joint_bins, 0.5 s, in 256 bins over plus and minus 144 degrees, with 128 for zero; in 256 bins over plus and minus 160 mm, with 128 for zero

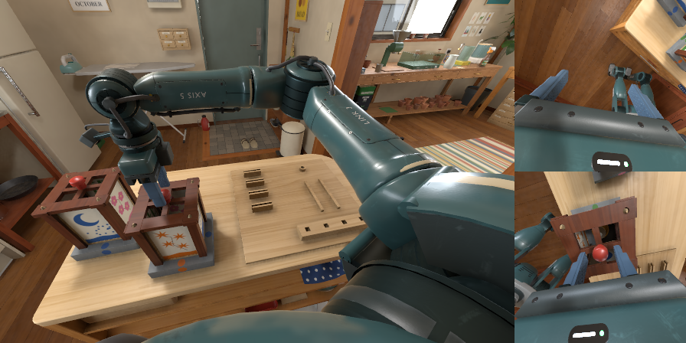R joints 101 21 -92 91 -80 91 3, 462 -46 223, 0 0 -100, 92 -39 0, 48. L joints -4 116 23 109 120 -97 27, 352 384 342, 0 0 -100, 0 -100 0, 110. Torso joints 390. Base. Head -35 40. Camera 99 -49 528, 63 -44 -64, -57 -82 0

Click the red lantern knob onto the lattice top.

134 132 133 134 135 134 132 136 128 128 128 128 128 128 128 255 128 128 128 128 128 128
